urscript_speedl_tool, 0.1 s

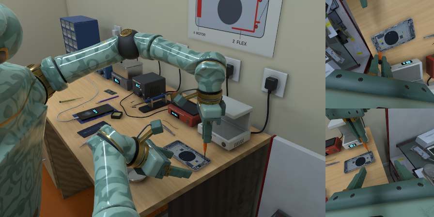R 28 447 549, 73 56 39, 48 -1 -88, 80. L 119 435 653, 0 100 0, -4 0 100, 10. Base. Camera 529, -1 46 89, 100 2 0

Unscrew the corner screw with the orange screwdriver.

speedl(in_tool([0.000, 0.000, 0.000, 0.00, 0.00, 0.00]), a=5) # right
rq_move(69) # right
speedl(in_tool([-0.001, -0.004, 0.008, 0.00, 0.00, -1.75]), a=5) # left
rq_move(255) # left
set_base([0.000, 0.000, 0.00])
